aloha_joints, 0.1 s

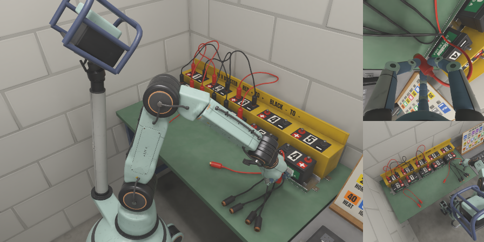R joints 42 3 116 50 38 -77, 418 -251 131, 52 1 -86, 86 0 52, 20, tips 0 -15 145, 15 9 146, -18 10 146. Torso joints 126. Base. Camera -265 -625 949, 45 65 -61, 80 -60 -5
[0.737, 0.052, 2.024, 0.866, 0.663, -1.340, 0.14, 0.000, -0.015, 0.145, 0.015, 0.009, 0.146, -0.018, 0.010, 0.146, 0.126, 0.000, 0.000, 0.000]

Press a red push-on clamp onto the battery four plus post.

[0.689, 0.130, 1.860, 0.879, 0.669, -1.275, 0.03, 0.000, -0.002, 0.138, -0.014, -0.002, 0.127, 0.010, -0.002, 0.129, 0.126, 0.000, 0.000, 0.000]
